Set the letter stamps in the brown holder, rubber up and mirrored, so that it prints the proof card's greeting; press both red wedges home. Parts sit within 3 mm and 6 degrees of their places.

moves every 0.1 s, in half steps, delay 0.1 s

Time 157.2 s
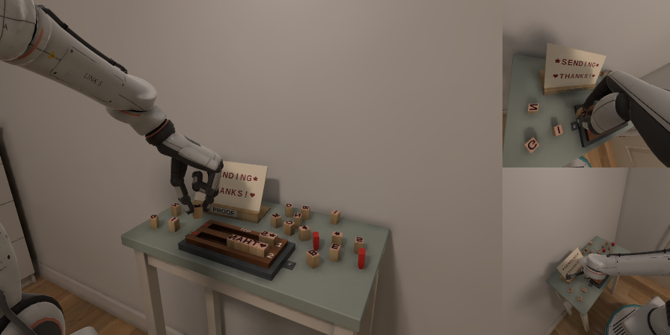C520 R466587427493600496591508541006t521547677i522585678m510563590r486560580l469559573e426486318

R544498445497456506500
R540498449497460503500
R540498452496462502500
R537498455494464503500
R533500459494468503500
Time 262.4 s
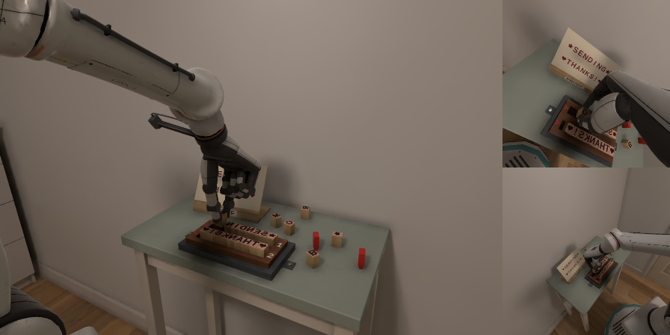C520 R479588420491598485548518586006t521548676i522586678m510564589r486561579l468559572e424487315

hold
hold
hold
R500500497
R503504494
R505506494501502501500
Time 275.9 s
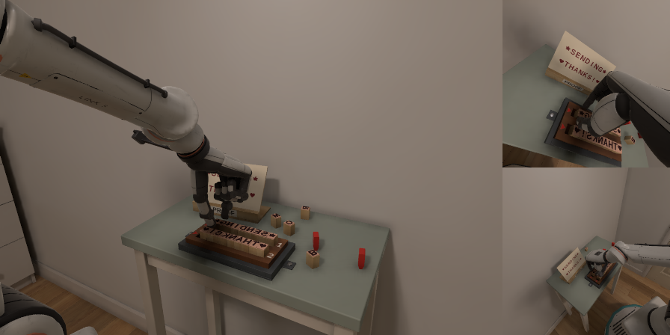C520 R477588421499600499558501582015t521542677i522592678m510564593r485561583l468559575e419488304

R528468488500496500500m499498508r500499504l501498504
R550486479500494500500m499500507r501496506
R577496468500492500500l501500502
R595498461500490500500r500498505l501500502
R601500458500490500500l500500502
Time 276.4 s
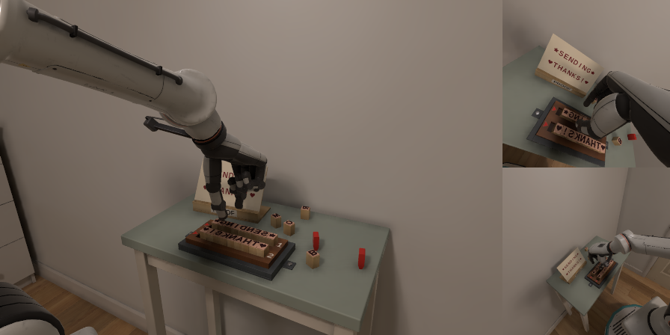C520 R488582417499600500554501584022t521536677i522597678m509561604r486557591l469556581e417488306

R602500456499490499500m500501501l500500502
R599500456500490497500r500501501
R602500456500490497500l501499501
R602500456497490497500l501499501
R601500458497490497500
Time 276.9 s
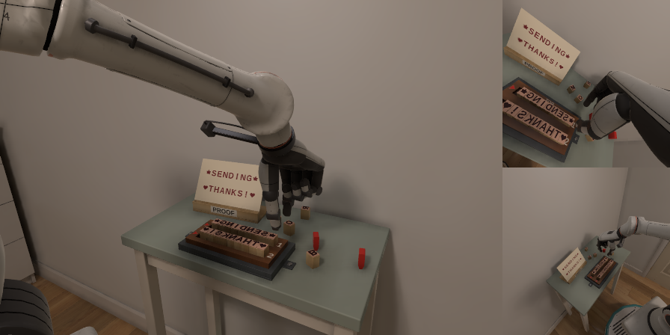C520 R519582405499600500544500590023t521536677i522597678m509562605r486557594l470556584e429487320

R601500458500490497500
R598500458500490497500
R592504461499490499500
R583508465499490499500
R557520474
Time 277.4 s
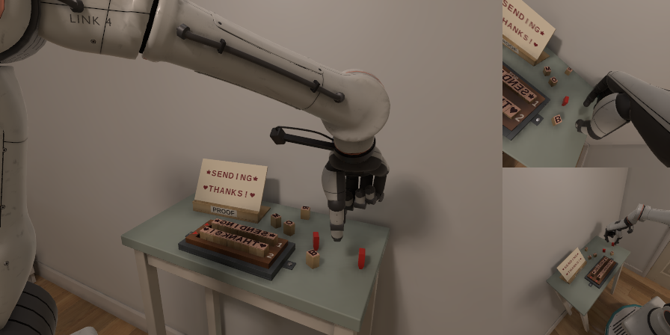C520 R543582395499600500536500593023t521536677i522597678m509562605r486557594l470555584e445489325

R531530485501498499500
R511526494
R501516499
R497506500
R496502499499500499500
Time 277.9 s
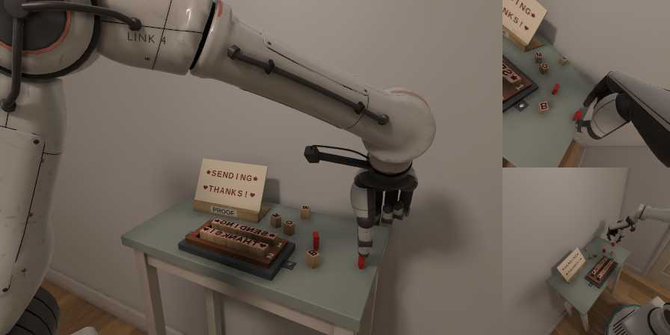C520 R553588392499600501533500594023t521536677i522597678m509562605r486557594l470555584e454492327

hold
R499498499
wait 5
R497498500
hold
hold
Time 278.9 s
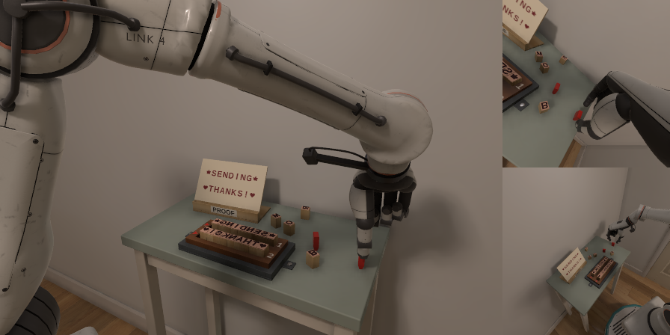C520 R552589392500600500533500594023t521536677i522597678m509562605r486557594l470555584e454492327

hold
R499500499t500503499i500497499r500500499
R500506500t500504499i500496499m500500497r500500496l500501498
R500510500500498500500t500501500i499500500m500500501r499500500l500500501
R499510499t500502500i500498500m500500499r500500499l500500499
R499508499m500500497r500501497l501500497
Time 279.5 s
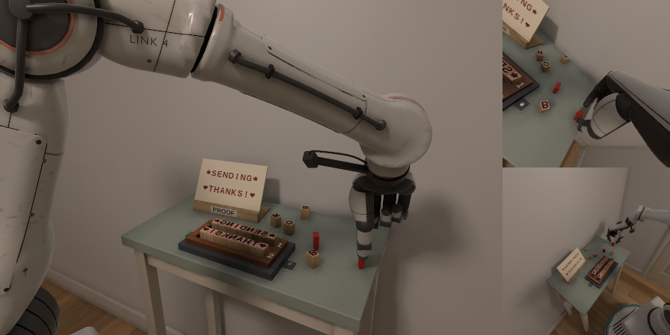C520 R552591392500600500532500595019t521539676i522596678m509562604r486557593l469556584e455492327

R499508499m500500495r500500496
R499508499t500503500i499497500m500500503r500500503l500500502
R499508499t500508501i500493501
R500508500t500510501i501490501
R500508500t500499500i500498500l501500501
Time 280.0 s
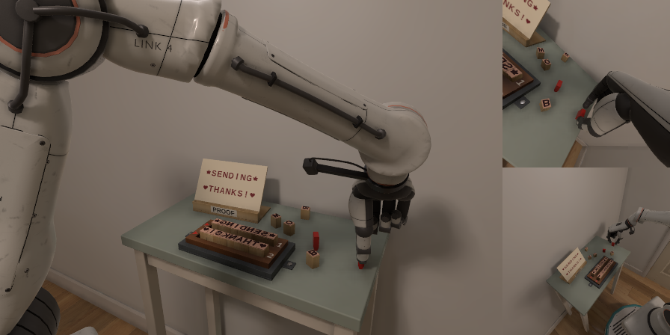C520 R552593392500600500532500595010t521545677i522590679m509562605r486557594l469556584e455492328

R499506499t500503498i500496498m500500497r500500497l501500498
Rt500504498m500499495r500500496l501500496
Rt500506499i500496499r500500496
Rt500504500m500500496r500500496l500501497
Rm500500496r500501497l500501497
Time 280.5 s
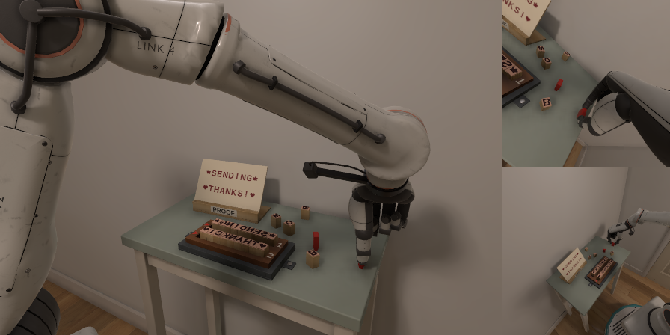C520 R552595392500600500532500595006t521547676i522586678m509561601r486557590l470556581e456492328

R497494500t501507498i501493498m500501496r500501497
R497484500t501511497i502489497m500500496r500501496l500501497
R490464502t501512497m500500496r500501496l501501497
R475440506499502499500t501511497m500500496r499501496l501501497
R448430514497504500500i501489497m500500496r499501496l500501497
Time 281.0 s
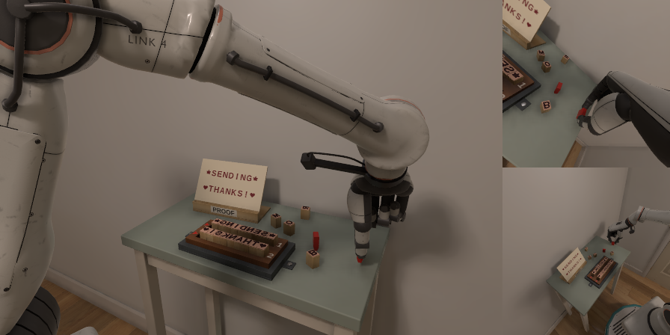C520 R550587392500600500533500595005t521548676i523586678m509562594r486559583l470558575e451491327

R419434522496506502500m500501496l500501497
R400456530493506502500
R392478533493506502500m500501498r500502498
R386494533493506502500
R388498531493506502500
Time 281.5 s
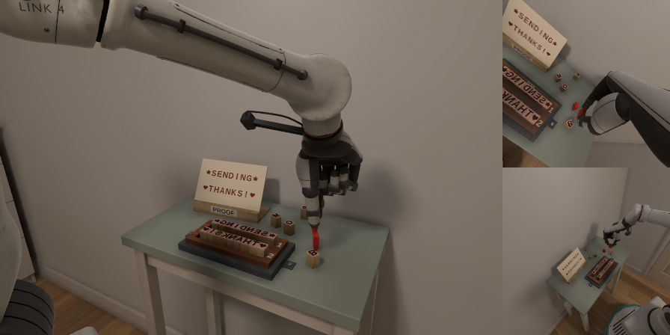C520 R523577400500600494538506592006t521548676i522586678m510564590r486560580l469559573e429487320

R388498531493506502500
R386498533494506503500
R386498533494508503500
R389500533493508504500
R391500531495506506500
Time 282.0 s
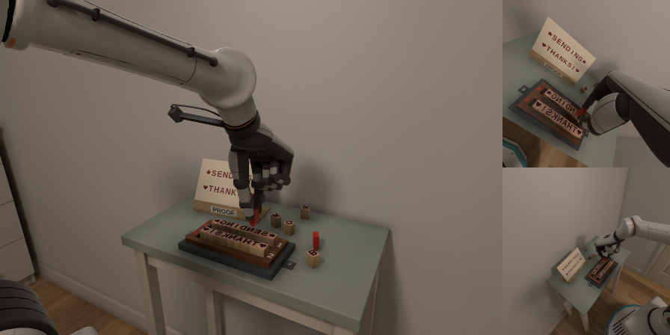C520 R492578408499599487545512588006t521548676i522586678m510564590r486561580l469559572e417487308

R391500531495506506500
R400502530496506504500
R420508523496504504500
R445522514496504504500
R473538508
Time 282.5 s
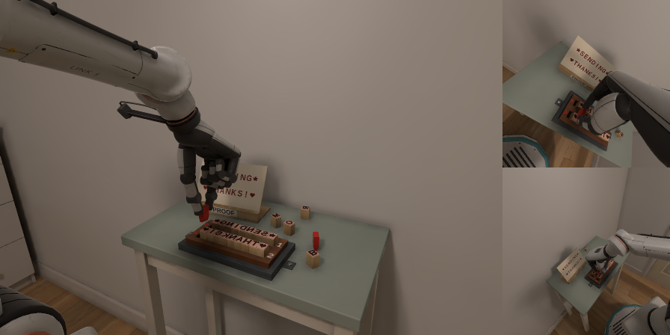C520 R468580414497598482549517585006t521548676i522586678m510564590r486561580l469559572e419488302

R492540503
R499528499
R501514499
hold
hold
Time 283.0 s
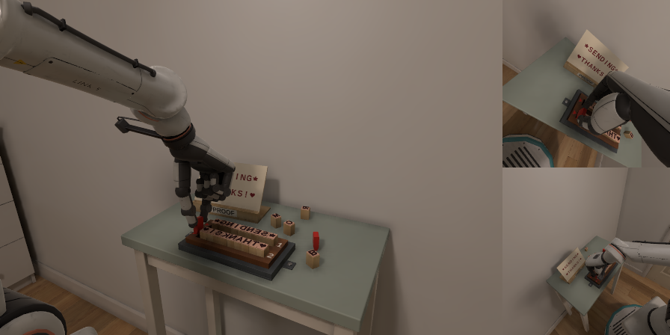C520 R467587415496598482549518585006t521548676i522586678m510564590r486561580l469559572e420488304

hold
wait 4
R503500497
hold
R501498499
hold
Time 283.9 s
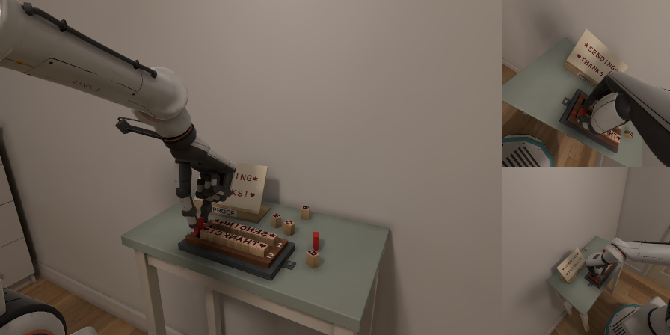C520 R467587414495598482549518585006t521548676i522586678m510564590r486561580l469559572e420488304

hold
R501500499
R504502498
R507506496503500500500
R507506496
R504504498
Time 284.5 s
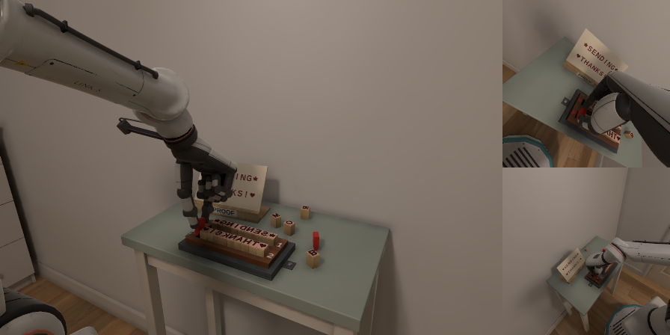C520 R468587414495598482549518585006t521548676i522586678m510564590r486561580l469559572e420488304

R501502501
R503502503
R501504501504500496500
R497506494511500494500
R494506489518500490500
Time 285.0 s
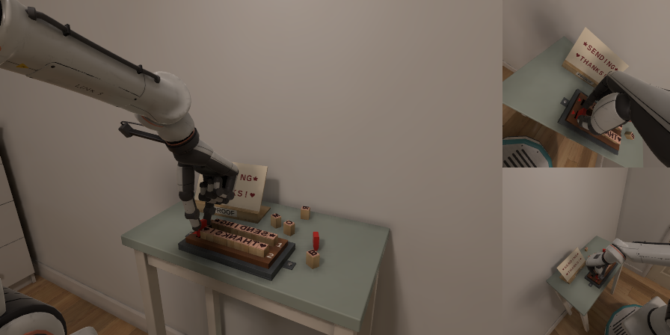C520 R469589415496599484550516585006t521547676i522585678m510564590r486561580l469559572e420488304

R494504486522500488500
R494504489517498491500
R497504494
R499502499501500499500
hold
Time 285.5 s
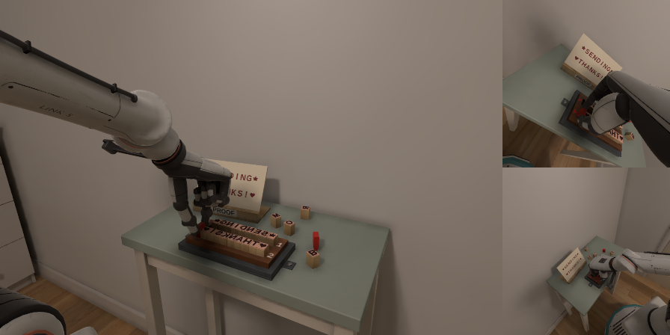C520 R468590413504600498550500587006t521547676i522585678m510564590r486561580l469559572e415490294

hold
Rt501510497
R501500499t501505499i501495499
R501502499t500499500i500501500
R501500499
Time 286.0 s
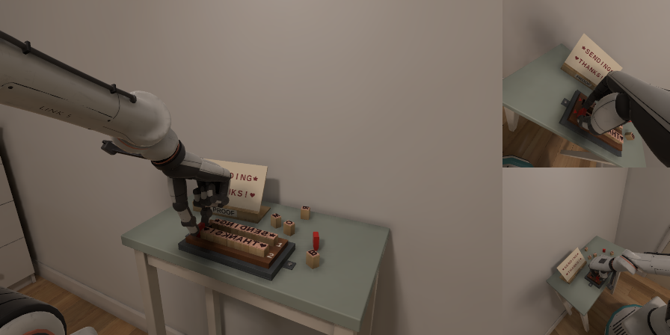C520 R468590413504600498550499587006t521547676i522586678m510564590r486561580l469559572e415490294

Rt500498500i500501500
R500496500t500498500i500502500
R500494500t500497500i499503500
R501488499t500496500i499505500m500501505r500497504l501497503
R501478499t500498500i499502500m499500507r500497509l501497508
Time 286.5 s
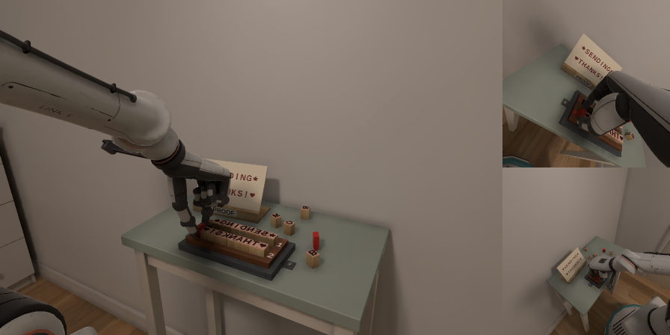C520 R468590413504600498550500587012t521543677i522589678m510564590r486560580l469559573e415491293

R504462498t500494500i500506500m499498511r500497509l500499506
R507452498m499499506r500499503l500499503
R525462496499496501500m500501505r500500503l500500502
R547480494499492501500m500500503r500500503l501500502
R572492494501488501500m500500503r500501505l501501504
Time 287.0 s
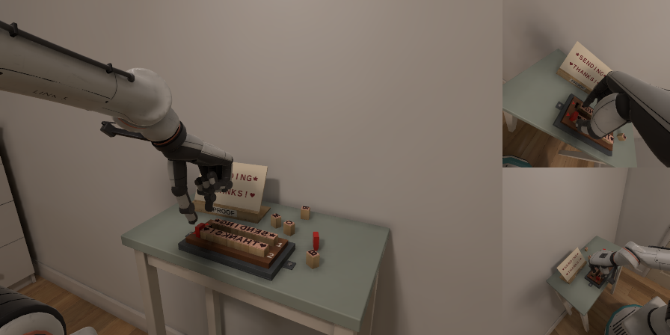C520 R470581413504600498549500587022t521537677i522596678m509563600r486557589l469556580e413491292

R587498492501484501500m500500503r500500503l501500502
R596500489500482500500m500500503r500500502l500500502
R596500489500482500500l500499502
R600500487500482500500
R606502487500480500500
